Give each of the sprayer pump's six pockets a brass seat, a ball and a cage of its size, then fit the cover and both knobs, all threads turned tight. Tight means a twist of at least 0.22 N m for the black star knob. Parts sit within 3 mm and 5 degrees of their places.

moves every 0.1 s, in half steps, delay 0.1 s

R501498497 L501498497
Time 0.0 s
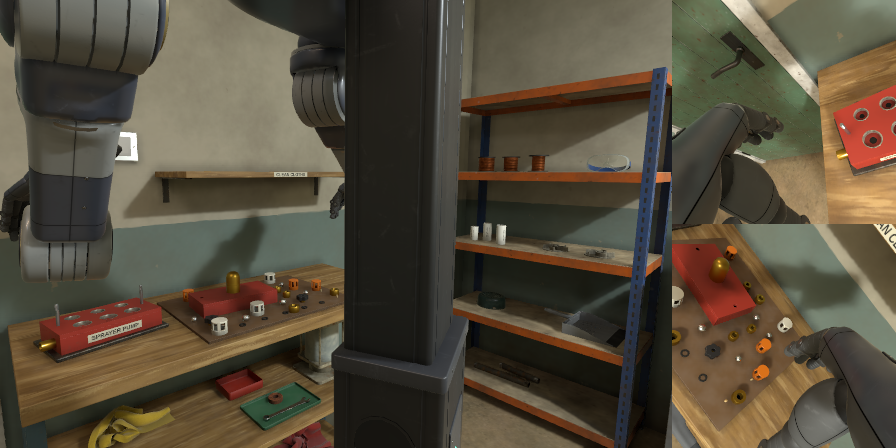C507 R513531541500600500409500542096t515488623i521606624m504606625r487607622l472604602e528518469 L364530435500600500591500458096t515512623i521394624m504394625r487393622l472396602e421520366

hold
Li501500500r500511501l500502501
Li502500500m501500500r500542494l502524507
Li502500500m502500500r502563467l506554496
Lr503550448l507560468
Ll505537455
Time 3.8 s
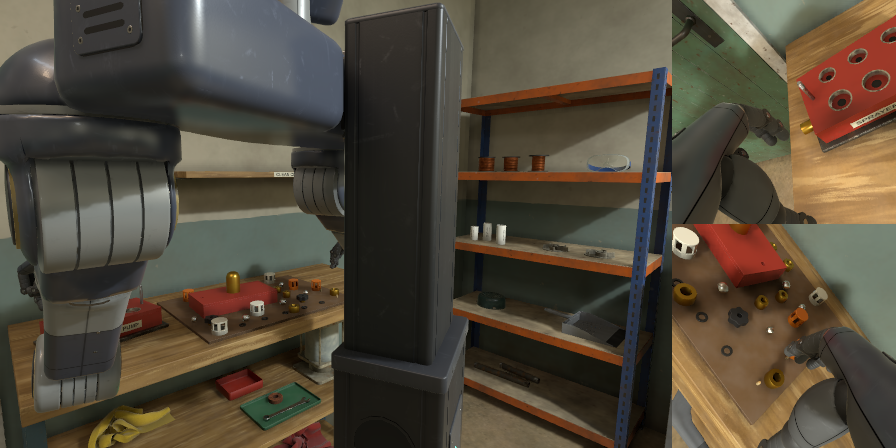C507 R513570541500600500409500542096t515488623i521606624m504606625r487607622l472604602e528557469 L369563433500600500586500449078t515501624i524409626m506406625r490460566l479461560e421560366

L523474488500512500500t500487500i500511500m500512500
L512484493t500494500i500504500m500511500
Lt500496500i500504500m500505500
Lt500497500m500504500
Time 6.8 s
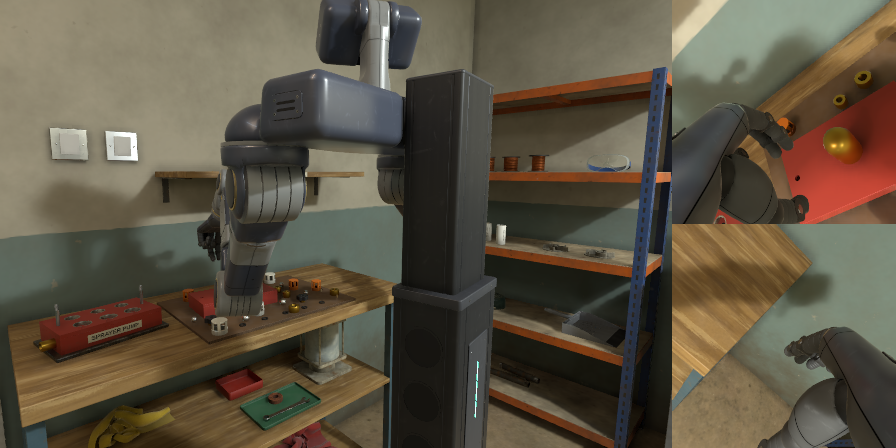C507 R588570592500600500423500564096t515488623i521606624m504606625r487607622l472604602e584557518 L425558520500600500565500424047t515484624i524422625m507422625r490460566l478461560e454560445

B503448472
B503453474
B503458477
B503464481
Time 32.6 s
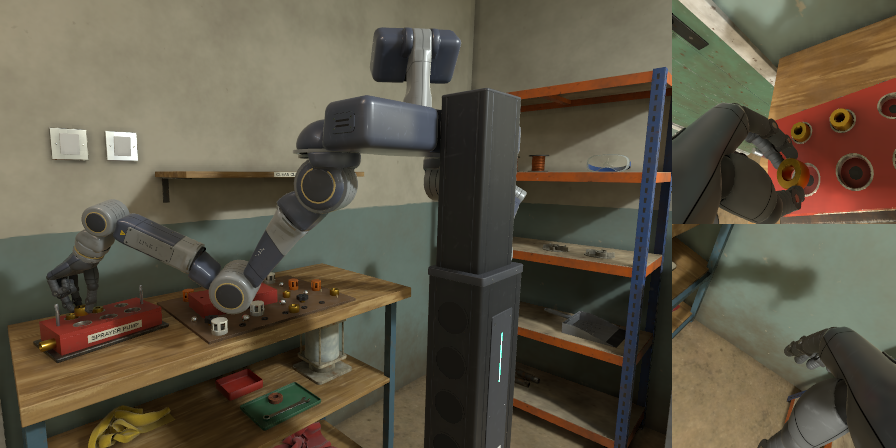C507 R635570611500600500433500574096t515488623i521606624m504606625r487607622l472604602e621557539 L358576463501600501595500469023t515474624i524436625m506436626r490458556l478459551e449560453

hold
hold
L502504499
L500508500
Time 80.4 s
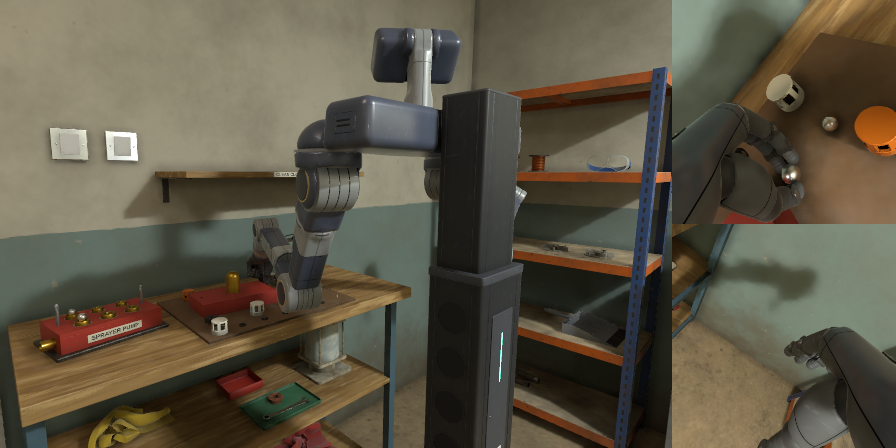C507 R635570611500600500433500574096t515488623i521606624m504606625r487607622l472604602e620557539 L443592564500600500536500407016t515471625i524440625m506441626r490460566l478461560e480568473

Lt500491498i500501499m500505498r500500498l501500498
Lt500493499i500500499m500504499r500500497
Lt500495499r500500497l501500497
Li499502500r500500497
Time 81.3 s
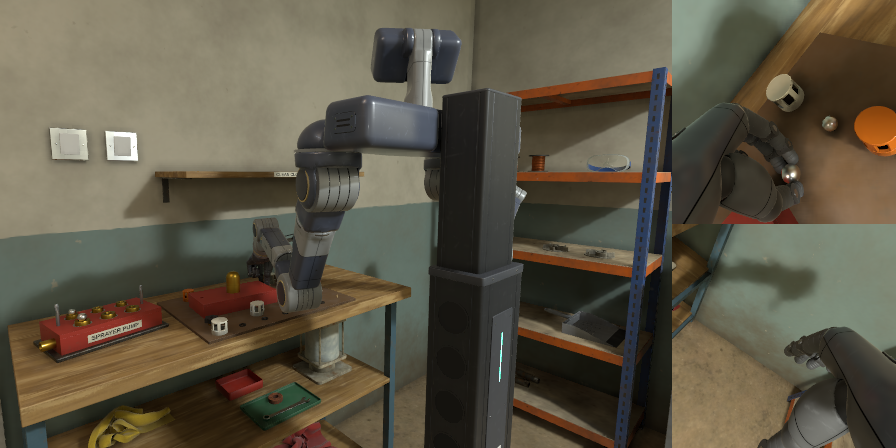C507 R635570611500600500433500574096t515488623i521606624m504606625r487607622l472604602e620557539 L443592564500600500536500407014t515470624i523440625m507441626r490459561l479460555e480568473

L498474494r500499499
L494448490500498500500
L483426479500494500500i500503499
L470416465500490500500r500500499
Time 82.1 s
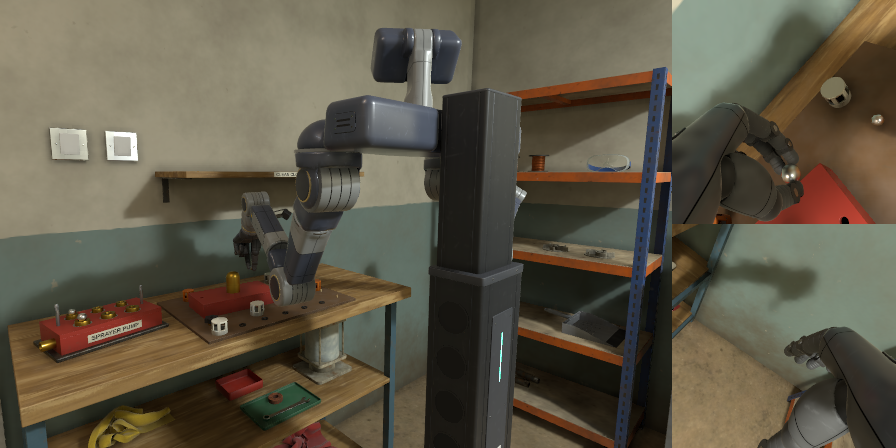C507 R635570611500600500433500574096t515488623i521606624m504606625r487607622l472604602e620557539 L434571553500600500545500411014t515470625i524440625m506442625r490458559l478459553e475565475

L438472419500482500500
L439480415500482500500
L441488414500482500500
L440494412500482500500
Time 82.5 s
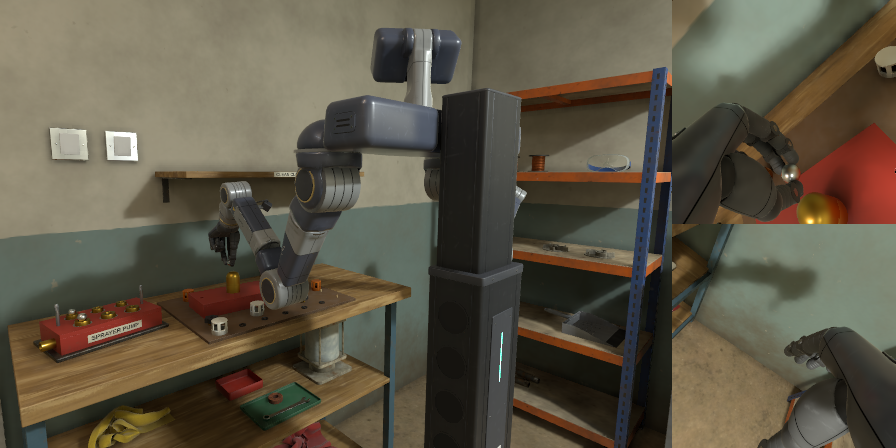C507 R635570611500600500433500574096t515488623i521606624m504606625r487607622l472604602e620557539 L420565536500600500557500418014t515469624i524440625m506442625r489458558l478459553e471566472

L438498413500480500500
L438500413498480501500
L437504416498482501500
L435508417500482500500
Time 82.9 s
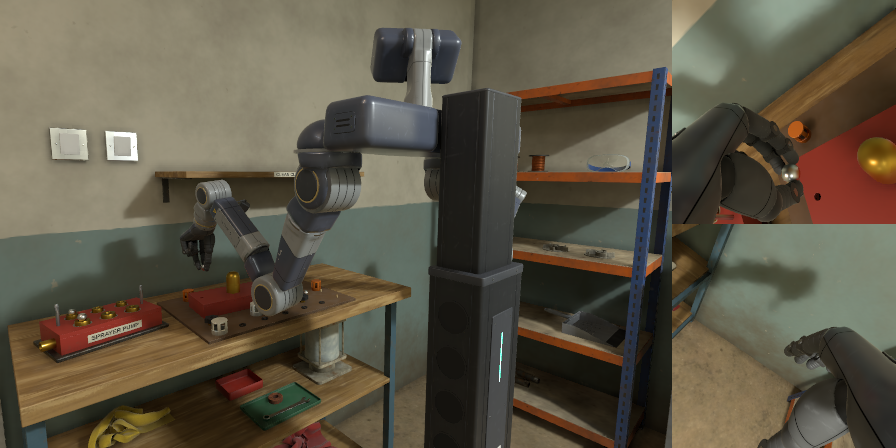C507 R635570611500600500433500574096t515488623i521606624m504606625r487607622l472604602e620557539 L407564518500600500569500427014t515469624i524440625m506442625r489458558l478459553e468567467

L433512417500482500500
L432514420500482500500
L431514423500482500500
L429518423500480500500
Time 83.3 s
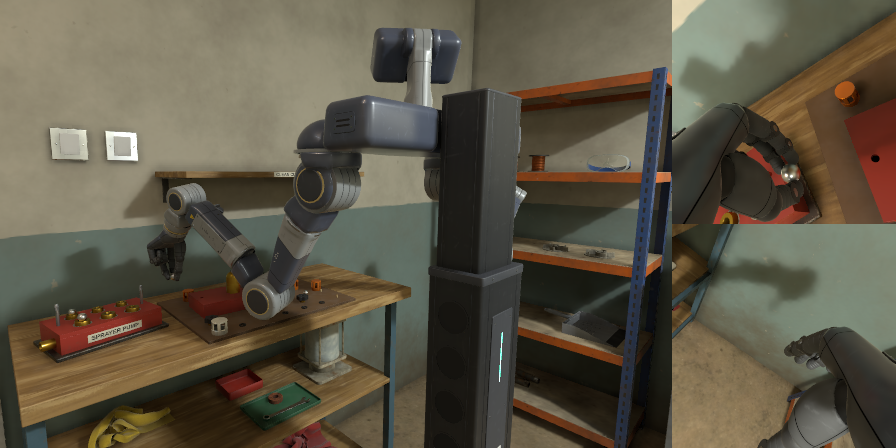C507 R635570611500600500433500574096t515488623i521606624m504606625r487607622l472604602e620557539 L392567500500600500578500437014t515469624i524440625m506442625r489458558l478459553e464567462

L427520424500480500500
L428520426500482500500
L434524430498482501500
L439526437499484503500
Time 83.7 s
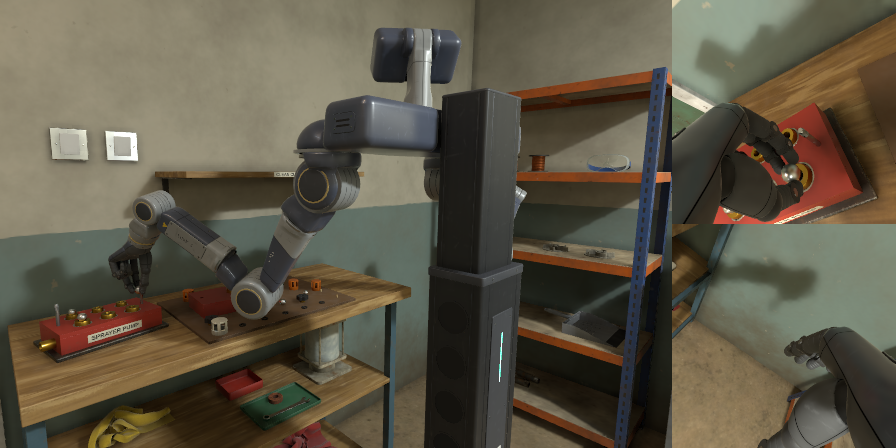C507 R635570611500600500433500574096t515488623i521606624m504606625r487607622l472604602e621557539 L377571484501600500586499449014t515469624i524440625m506442625r489458558l478459553e458565459

L457528453501490502500
L475524471501494502500
L490514487500496500500
hold
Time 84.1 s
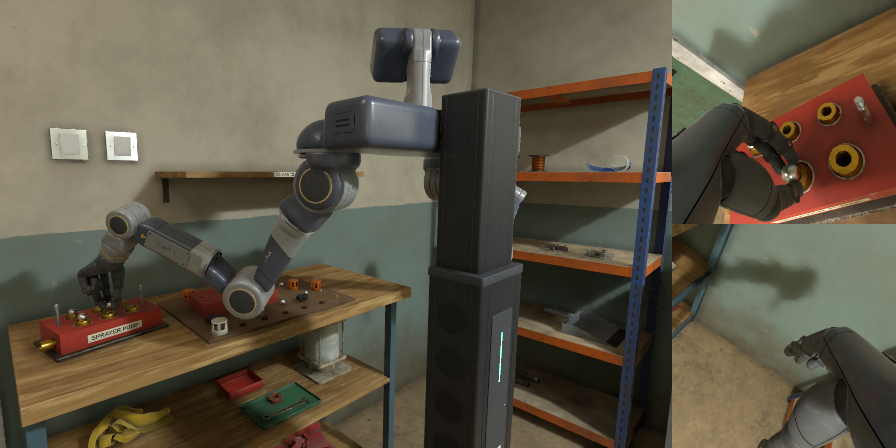C507 R635570611500600500433500574096t515488623i521606624m504606625r487607622l472604602e621557539 L367577474500600500590500456014t515469624i524440625m506442625r489458558l478459553e455564456

hold
hold
L497502499
L496506500
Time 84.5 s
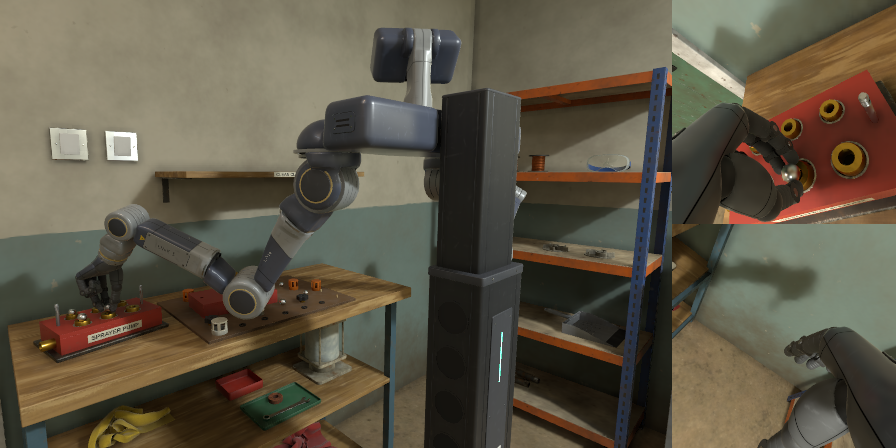C507 R635570611500600500433500574096t515488623i521606624m504606625r487607622l472604602e620557539 L366578474500600500590500457014t515469624i524440625m506442625r489458558l478459553e455564456

L497506499
L499504498
L502502499
hold
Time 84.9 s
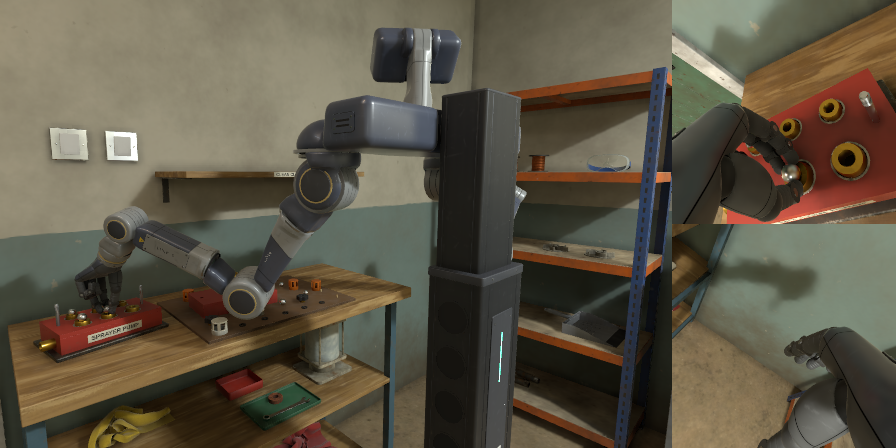C507 R635570611500600500433500574096t515488623i521606624m504606625r487607622l472604602e620557539 L366579474500600500590500457014t515469624i524440625m506442625r489458558l478459553e455564456

L501500497
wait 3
L499500498500502500500t500497499i500502499m500502499
L499500498500506500500t500499500i500501500m500501500
L501500497500508500500t500501500i500498500m500498500
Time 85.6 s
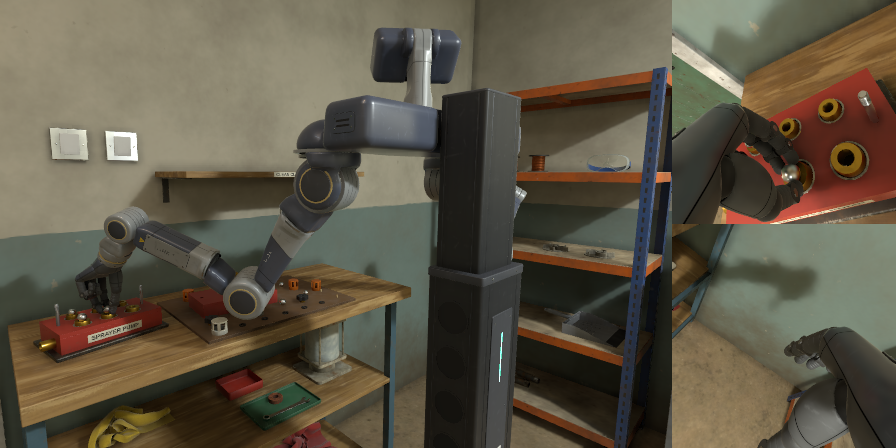C507 R635570611500600500433500574096t515488623i521606624m504606625r487607622l472604602e620557539 L366579474500600500590500456014t515470624i524440625m506442625r489458558l478459553e455564456

L501500497500506500500t500502500i500497500m500496500
L499498498500506500500t500503500i500495500m500495500
L502492499500508500500t500507500i500492500m500489500r500500502l500500502
L514472503t500504500
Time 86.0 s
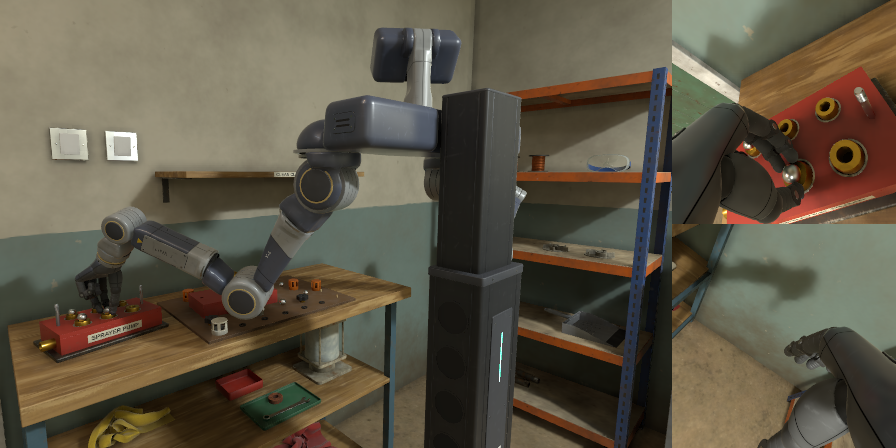C507 R635570611500600500433500574096t515488623i521606624m504606625r487607622l472604602e620557539 L366579474500600500588500452020t515472625i524437625m506438625r489458558l478459553e455563455

L530456509501504502500r501503504l501502503
L558458524501506502500m500499500r501502504l501502503
L586470534500508500500r500501504l501501504
L599484541499508498500r500499503
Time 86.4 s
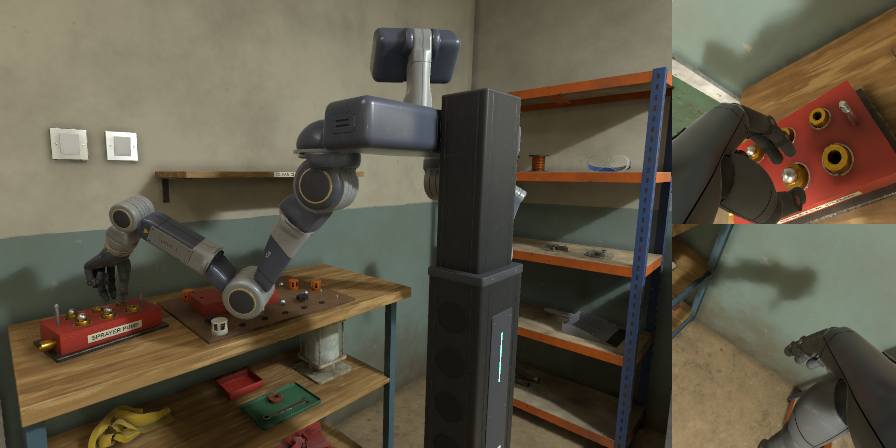C507 R635570611500600500433500574096t515488623i521606624m504606625r487607622l472604602e620557539 L372572477499600500585501448031t515476625i524431625m506430625r490460562l479461556e456564456

L602496542501508497500r500500502
L602500542501508497500r500500502l500500501
L602502542499510498500
L601502545500510500500
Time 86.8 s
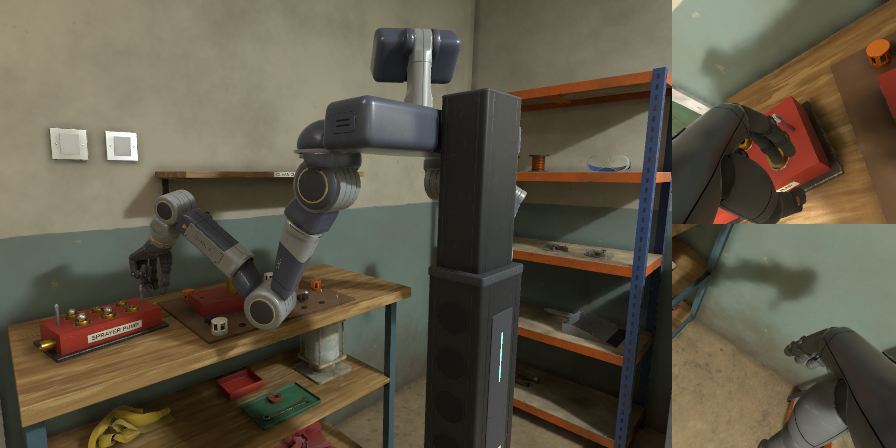C507 R635570611500600500433500574096t515488623i521606624m504606625r487607622l472604602e620557539 L394570486499600500582500443031t515476625i524431625m506430625r490460565l479461559e468571457

L600504547502508499500
L599506550501508497500
L597508551499510498500
L592508555499510498500
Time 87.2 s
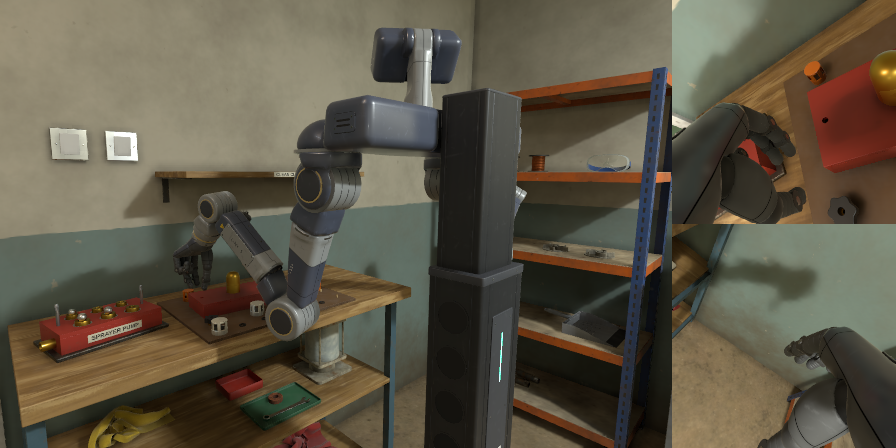C507 R635570611500600500433500574096t515488623i521606624m504606625r487607622l472604602e620557539 L416570497499600500578501438031t515476625i524431625m506430625r490460566l479461559e480576454

L590510560501510497500
L587512563502510499500
L583514565500508500500
L582516568500508500500
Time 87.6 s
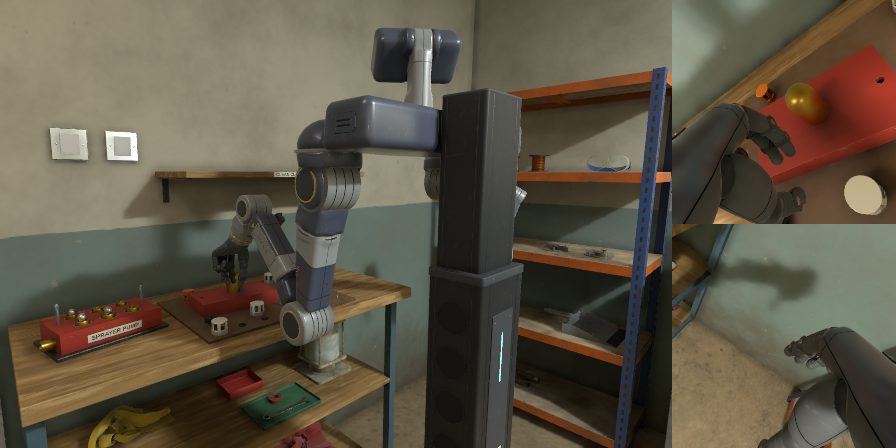C507 R635570611500600500433500574096t515488623i521606624m504606625r487607622l472604602e620557539 L436573510500600500573500432031t515476625i524431625m506430625r490460566l479461559e487578451

L579518571500510500500
L576520574502510499500
L573520576502508499500
L573520578500508500500
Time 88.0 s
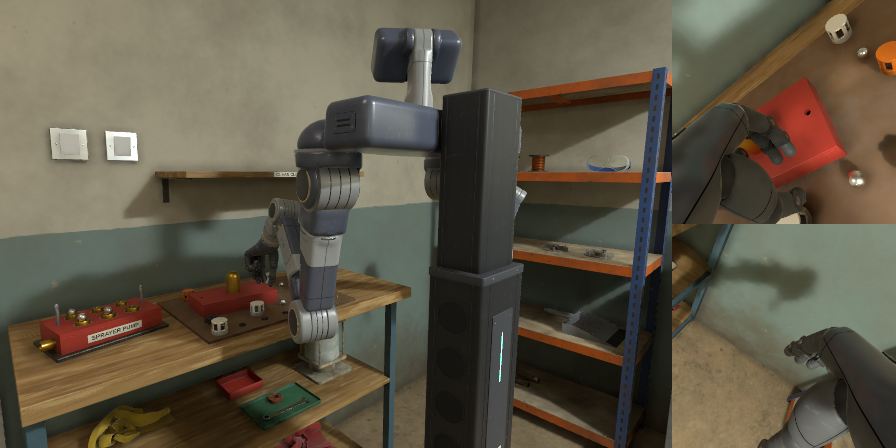C507 R635570611500600500433500574096t515488623i521606624m504606625r487607622l472604602e620557539 L454577526499600500569500427031t515476625i524431625m506430625r490460566l479461559e490578453

L573522578500510500500
L570522575502510499500
L566524570502508499500
L551524555502506499500
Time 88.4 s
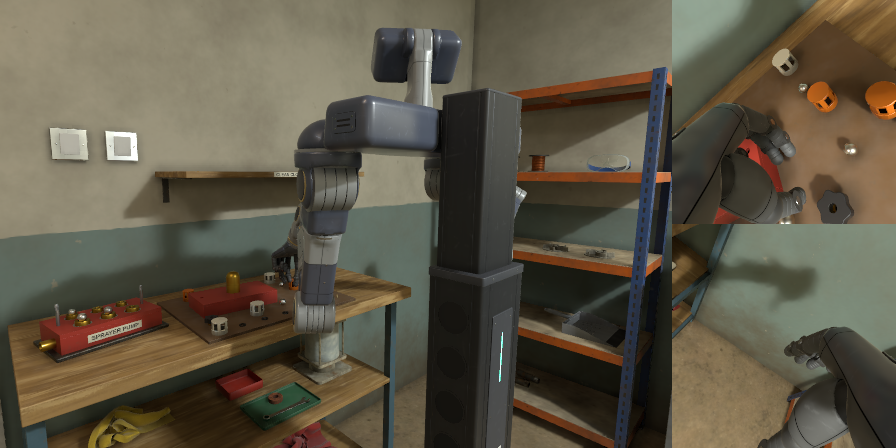C507 R635570611500600500433500574096t515488623i521606624m504606625r487607622l472604602e620557539 L469582544499600500564500423031t515476625i524430625m506430625r490460566l479461559e490576460

L535522537502504499500
L518512516
hold
hold
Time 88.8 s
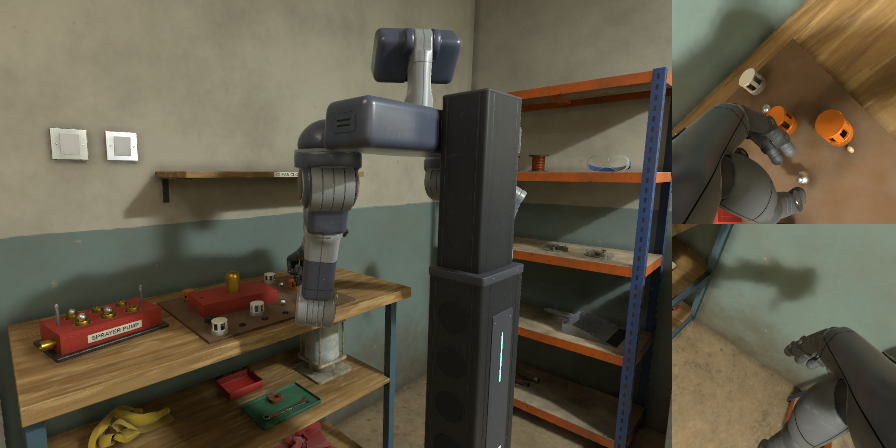C507 R635570611500600500433500574096t515488623i521606624m504606625r487607622l472604602e620557539 L478586553500600500561500421031t515476625i524430625m506430625r490460566l479461559e490575464

hold
hold
hold
L499516498t500494500i500504500m501504500
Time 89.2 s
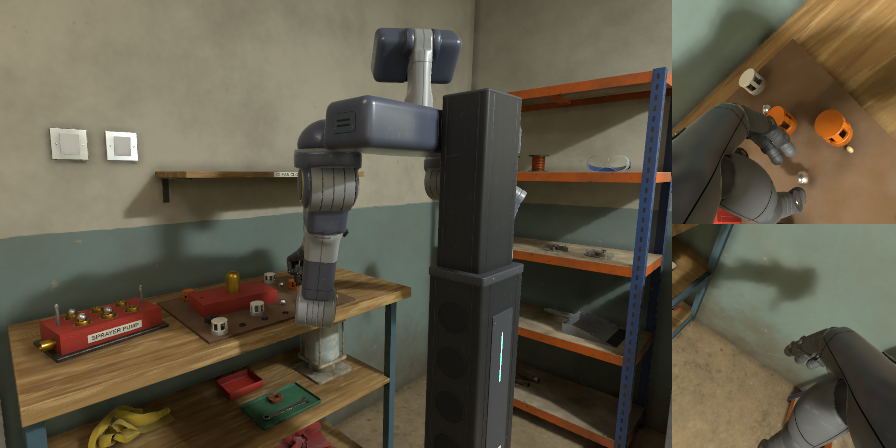C507 R635570611500600500433500574096t515488623i521606624m504606625r487607622l472604602e620557539 L478586553500600500561500421031t515476625i524430625m506430625r490460566l479461559e491575464

L501530497
L500532496t500495500i500504500m500504500
L499522498t500495500i500504500m500504500
L499512498t500496500i500504500m500504500
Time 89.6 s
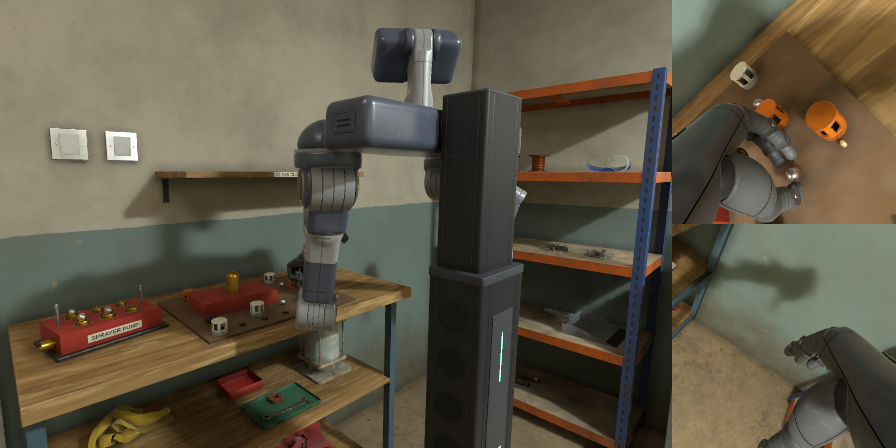C507 R635570611500600500433500574096t515488623i521606624m504606625r487607622l472604602e620557539 L478592553500600500561500421021t515470625i524435625m506435625r490460566l479461559e491576461

Lt500495500i500504500m500504500
Lt500495499i500504500m500504500
Lt500495499i500505500m500504500
Lt500497500i500505500m500504500
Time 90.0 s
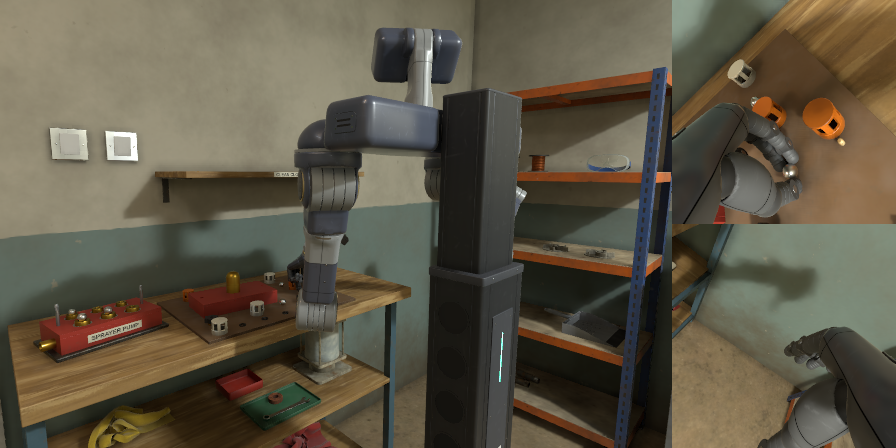C507 R635570611500600500433500574096t515488623i521606624m504606625r487607622l472604602e620557539 L478593553500600500561500421011t515466624i524439625m506440625r490460566l479461559e491576461

Lt500499500i499501500m499500500
Lt500494498i499502499m500501499r500500498l500500499
Lt501492497r500500497l501500497
Lt501493498i499504499m500503499r500500497
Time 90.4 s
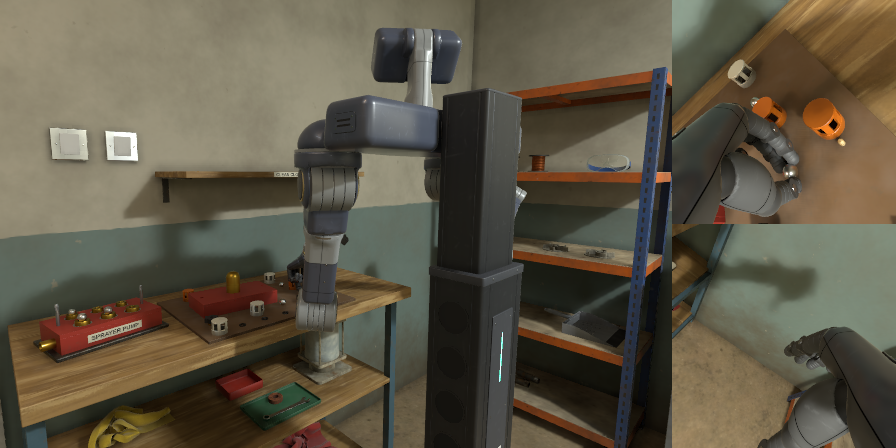C507 R635570611500600500433500574096t515488623i521606624m504606625r487607622l472604602e620557539 L478593553500600500561500421010t515465624i524440626m506440625r490459565l478461559e491576461

Lr500500497l501499497
L494490492r500500497
L482470482500498500500r500500497l500500498
L465454467500496500500i500505498l500500498
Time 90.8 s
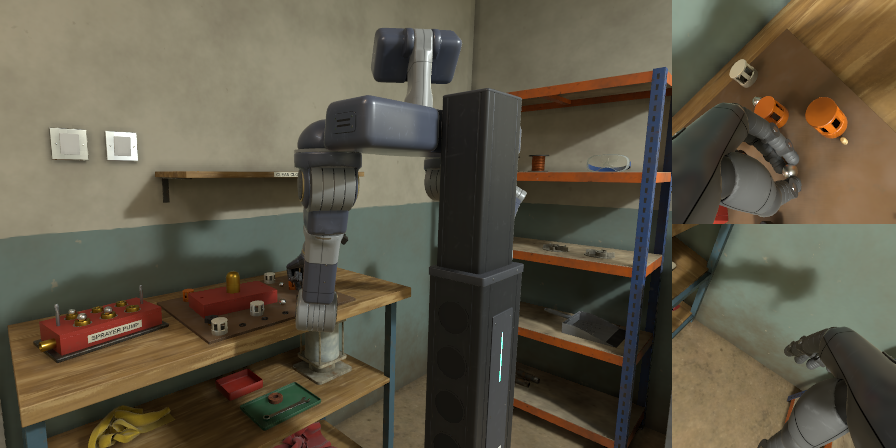C507 R635570611500600500433500574096t515488623i521606624m504606625r487607622l472604602e620557539 L477591552500600500561500421009t515465624i523440626m506441625r490460561l479460555e491576461

L444450449500492500500r500499498l500499498
L433456437500490500500t500493498m500503499
L427460433500490500500i499504499r499499498l500499499
L426462431500490500500r499499498
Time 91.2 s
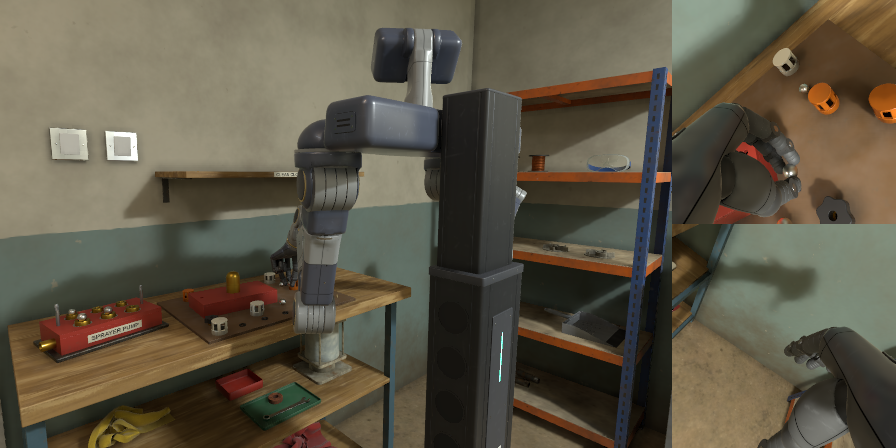C507 R635570611500600500433500574096t515488623i521606624m504606625r487607622l472604602e620557539 L465581541500600500566501425009t515465624i524441625m506441625r490459559l479459553e490576459

L427462433500490500500t501493498
L427464433500488500500
L425464434498488501500
L421466435498490501500
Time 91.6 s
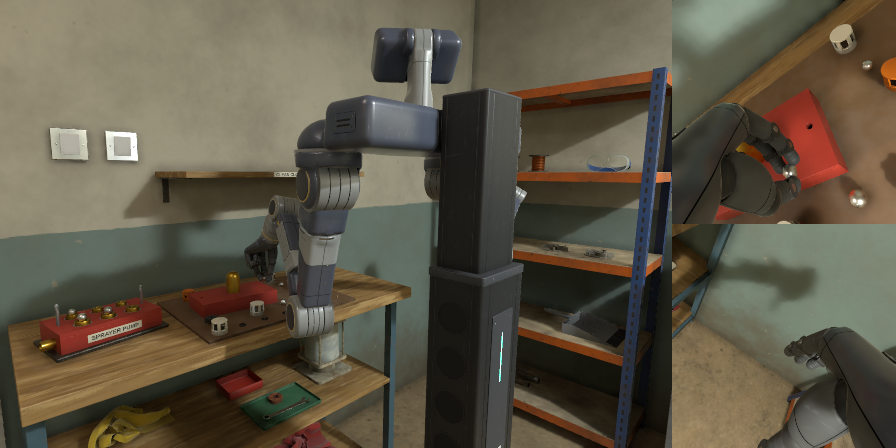C507 R635570611500600500433500574096t515488623i521606624m504606625r487607622l472604602e620557539 L448574527500600501572500431009t515465624i524441626m506441625r490458558l478459553e488577456

L417470437500490500500
L416474439500488500500
L415474442500488500500
L412478445500490500500
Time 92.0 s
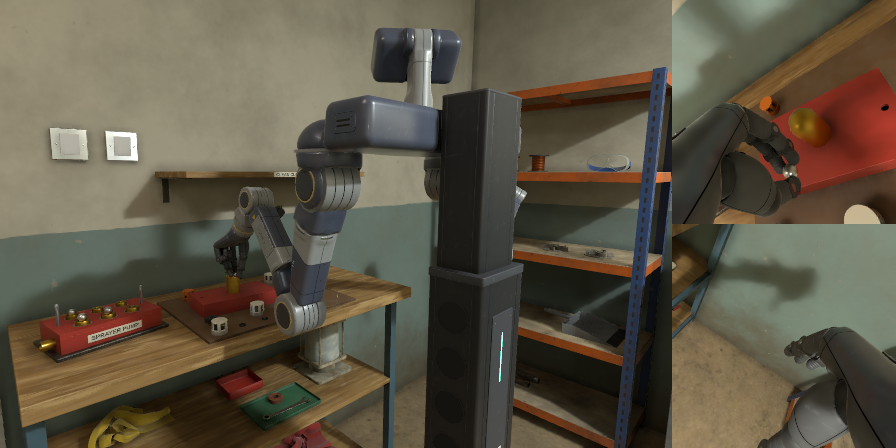C507 R635570611500600500433500574096t515488623i521606624m504606625r487607622l472604602e620557539 L430567514500600500578500437009t515465624i524441626m506441625r490458558l478459553e482575458

L409482447500490500500e463482520
L406484450500488500500
L407488452500488500500
L405492455499490503500
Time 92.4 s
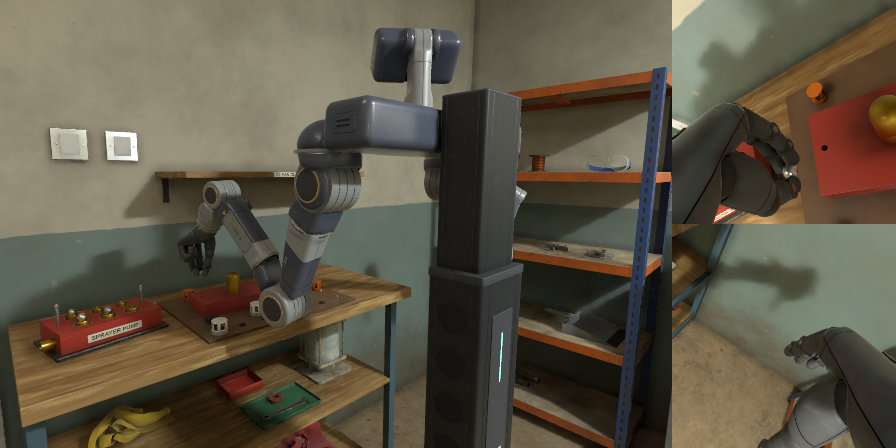C507 R635570611500600500433500574096t515488623i521606624m504606625r487607622l472604602e620557539 L410564503501600500582500443009t515465624i524441626m506441625r490458558l478459553e474572462

L403494458501490502500
L401494461500488500500
L400496463500488500500
L400500463501490502500
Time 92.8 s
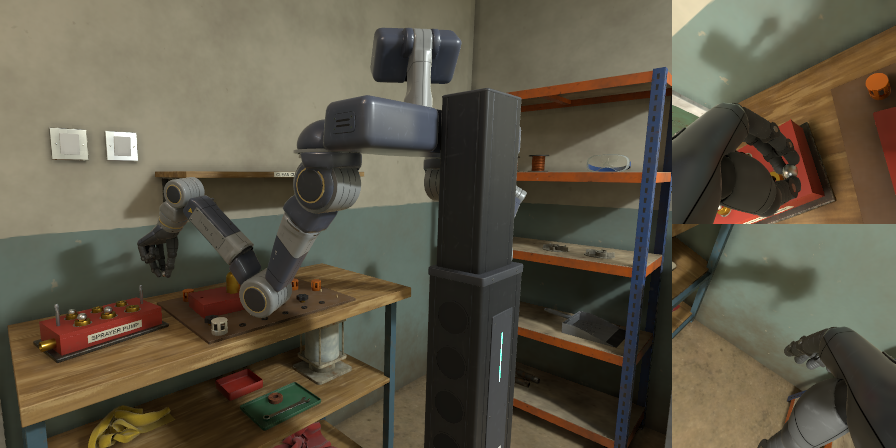C507 R635570611500600500433500574096t515488623i521606624m504606625r487607622l472604602e620557539 L389562495501600500587499450009t515465624i524441626m506441625r490458558l478459553e463566463

L400500463501490502500
L401504465501488502500
L404514466499488503500
L414532471499490503500
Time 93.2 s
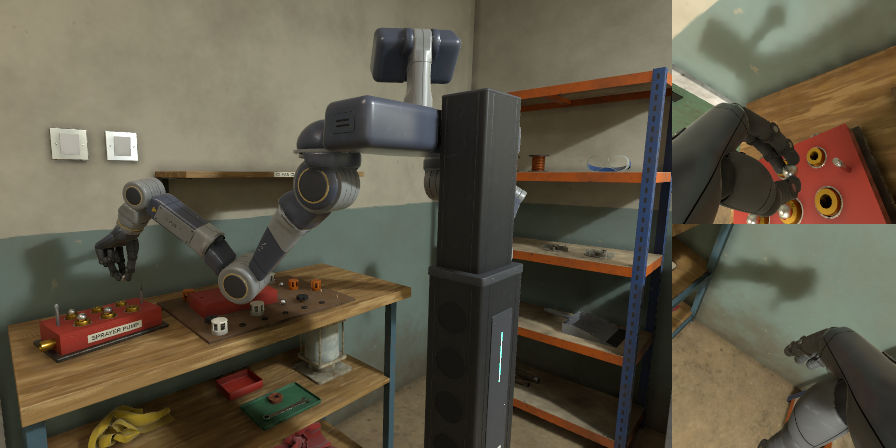C507 R635570611500600500433500574096t515488623i521606624m504606625r487607622l472604602e621557539 L367563487501600500590499457009t515465624i524441626m506441625r490458558l478459553e451558463

L434556476501494502500t502493498i499505498
L458564483501496502500
L482556492
L495536498
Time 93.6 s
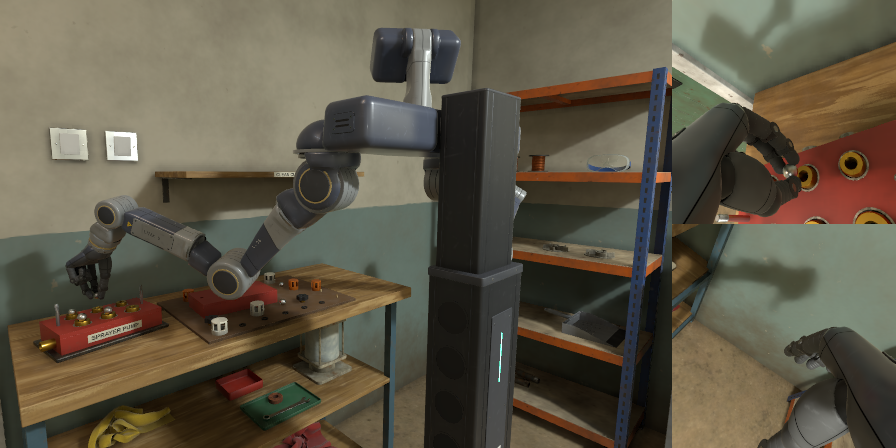C507 R635570611500600500433500574096t515488623i521606624m504606625r487607622l472604602e621557539 L354574483501600500592499461009t515465624i524441625m506441625r490458558l478459553e446554460

hold
L502502499
hold
hold
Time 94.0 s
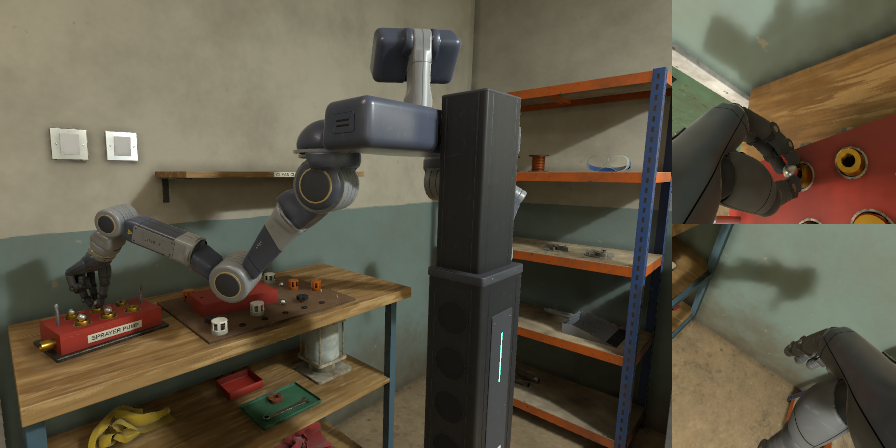C507 R635570611500600500433500574096t515488623i521606624m504606625r487607622l472604602e621557539 L354578483500600500592500461009t515465624i524441625m506441625r490458558l478459553e447556460

L504502500
L504504500
L504506500
hold
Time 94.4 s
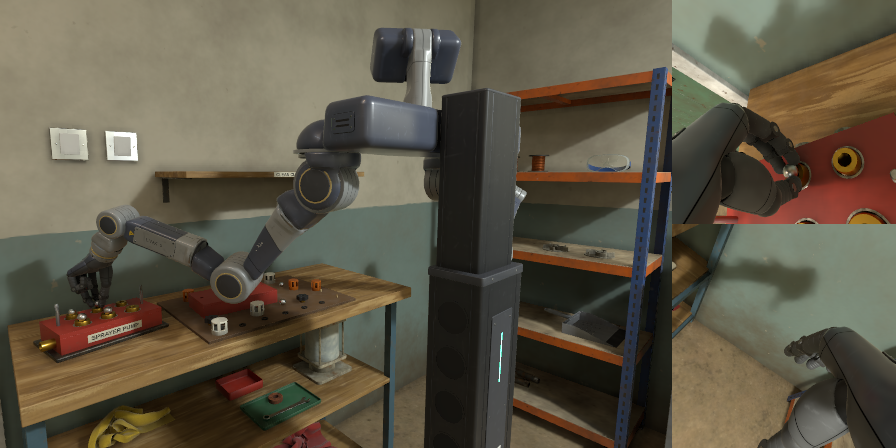C507 R635570611500600500433500574096t515488623i521606624m504606625r487607622l472604602e621557539 L355578483500600500592500461009t515465624i524441625m506441625r490458558l478459553e448556460

L501502497
hold
hold
L501500497500502500500t501494499i499503499m500502499
L501500497500504500500t500498500i500501500m500501500
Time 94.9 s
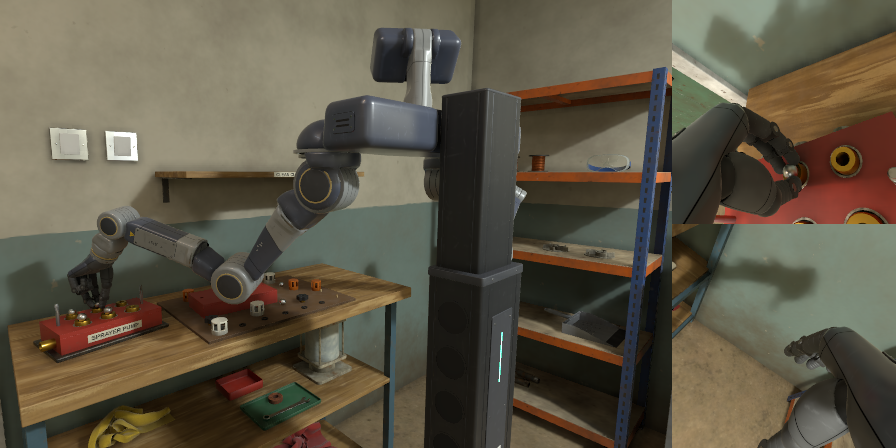C507 R635570611500600500433500574096t515488623i521606624m504606625r487607622l472604602e621557539 L355579484500600500592500461009t515465624i524441625m506441625r490458558l478459553e448557460

L501500497500506500500t500501500i500499500m500499500
L499500498500508500500t500502500i500498500m500498500
L499498498500508500500t500503500i500497500m500496500
L502492499502506499500t500504500i500496500m500495500
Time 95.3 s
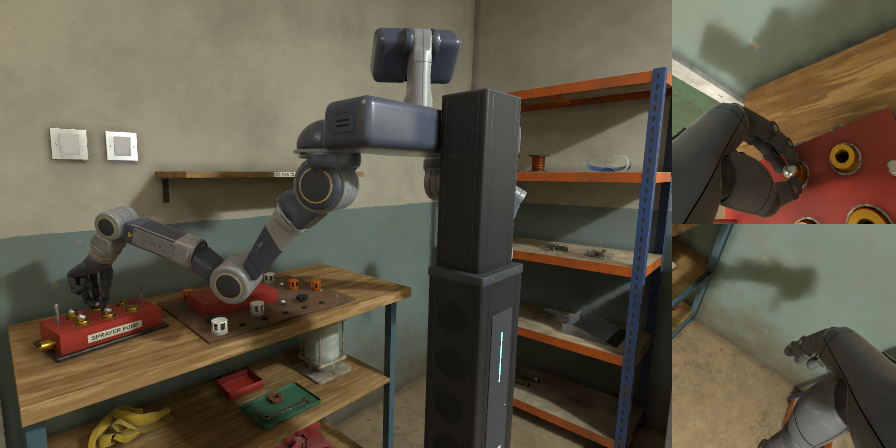C507 R635570611500600500433500574096t515488623i521606624m504606625r487607622l472604602e620557539 L355579483500600500590500457013t515467625i524439625m506440625r490458558l478459553e448556459

L505472502502504499500t500509500i500492500m500491500r500500502l500502502
L513450510500504500500l500501504
L534444529500508500500r500501506
L555450549500512500500l501500503
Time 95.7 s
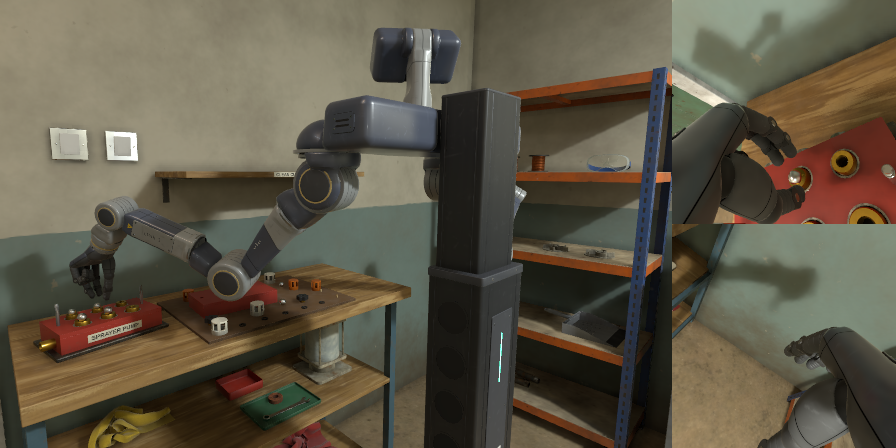C507 R635570611500600500433500574096t515488623i521606624m504606625r487607622l472604602e620557539 L357572485500600500588500453029t515475625i524431625m506431625r490458560l478460555e447555460

L568468560500516500500r500501504
L575484566500518500500r500500502l500500502
L578496567500518500500r500500502l500500502
L578500567500518500500
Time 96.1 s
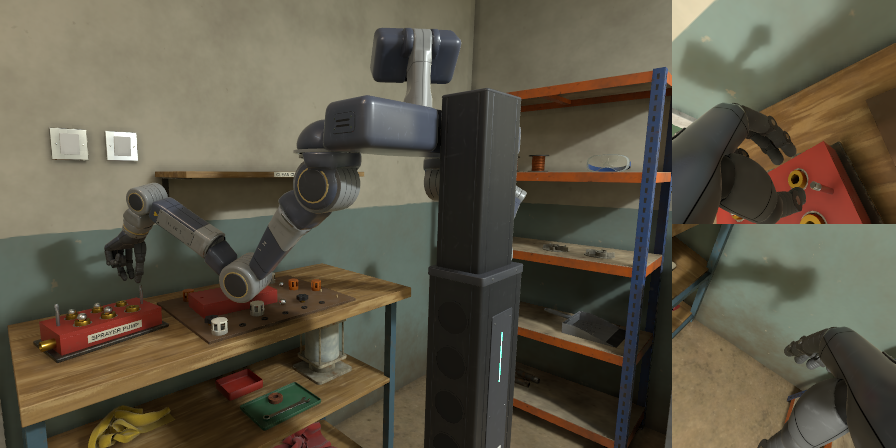C507 R635570611500600500433500574096t515488623i521606624m504606625r487607622l472604602e621557539 L372566499499600500582500443031t515476625i524431625m506430625r490459565l478460558e452558464

L576500568501518497500
L576500568501518497500l501501501
L576500568500518500500
L578500567500518500500
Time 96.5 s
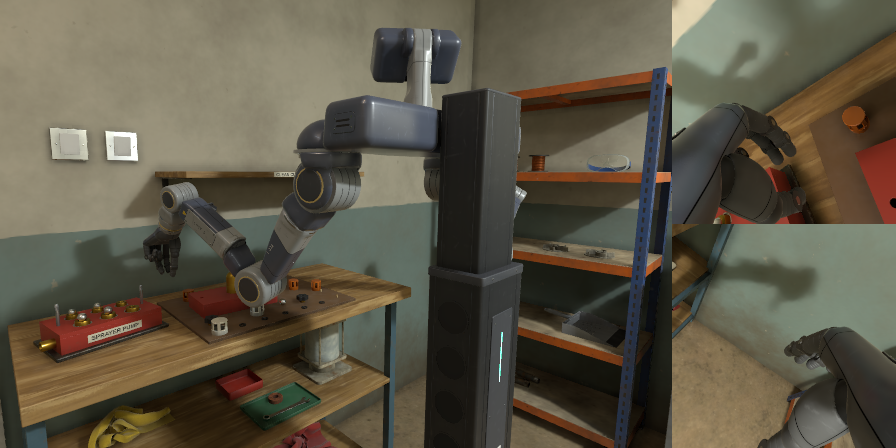C507 R635570611500600500433500574096t515488623i521606624m504606625r487607622l472604602e621557539 L389566515500600500574500432031t515476625i524431625m506430625r490459566l479461560e459562467

L575500566500518500500
L576500568501518497500
L576500568501518497500
L576502568500518500500
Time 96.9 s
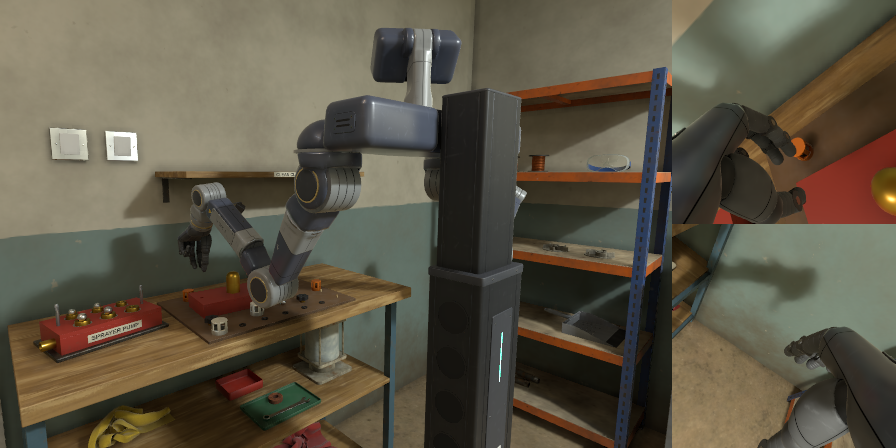C507 R635570611500600500433500574096t515488623i521606624m504606625r487607622l472604602e621557539 L406566530500600500564500423031t515476625i524431625m506430625r490459566l479461560e466564471

L575506566500518500500
L575508566502518499500
L575512566502518499500
L576514568500520500500
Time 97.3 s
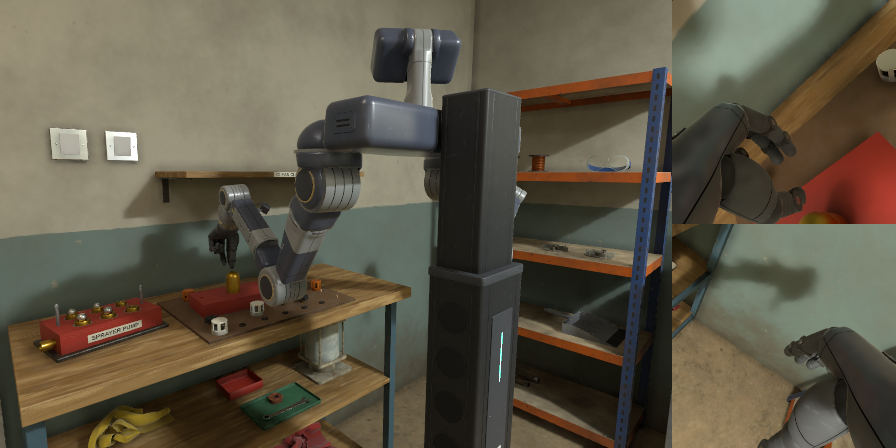C507 R635570611500600500433500574096t515488623i521606624m504606625r487607622l472604602e620557539 L422568545500600500553500415031t515476625i524431625m506430625r490459566l479461560e471564474

L575520566500518500500
L573526565502518499500
L571534561502518499500
L568540560500518500500
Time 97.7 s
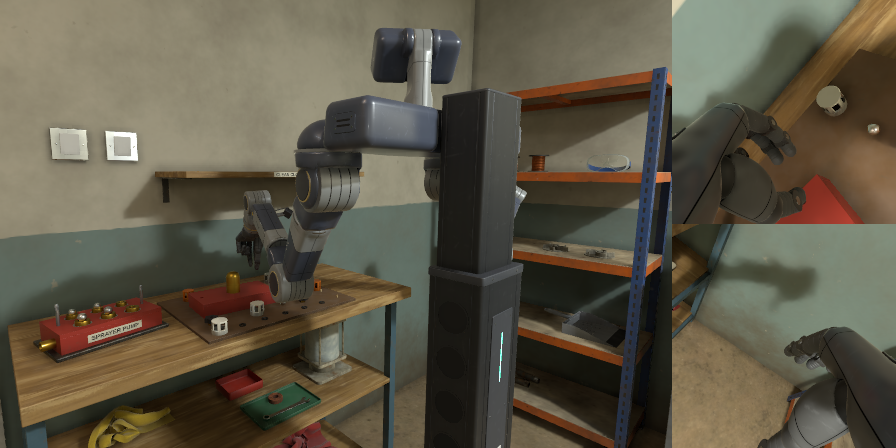C507 R635570611500600500433500574096t515488623i521606624m504606625r487607622l472604602e620557539 L439573560500600500540500408031t515476625i524431625m506430625r490459566l479461560e475564477

L565544557500518500500
L561544553502516499500
L547540539502512499500
L530532526502508499500
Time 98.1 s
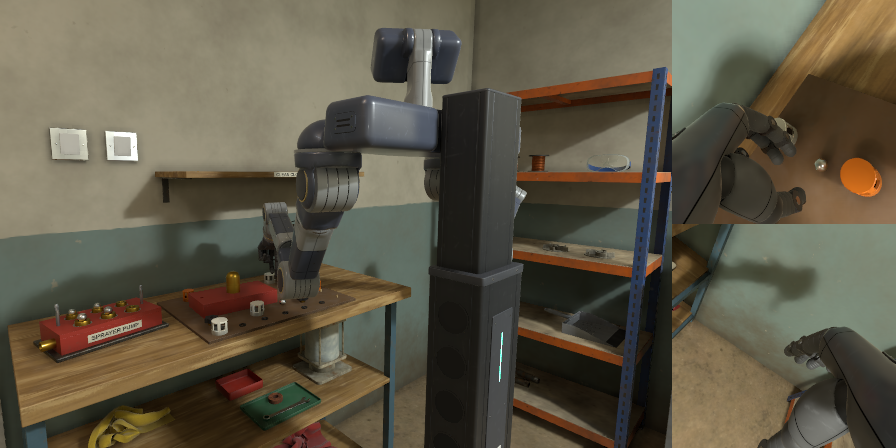C507 R635570611500600500433500574096t515488623i521606624m504606625r487607622l472604602e620557539 L453583573500600499528499404031t515476625i524431625m506430625r490459566l479461560e479563480

L515516511
L504504500
hold
hold
hold
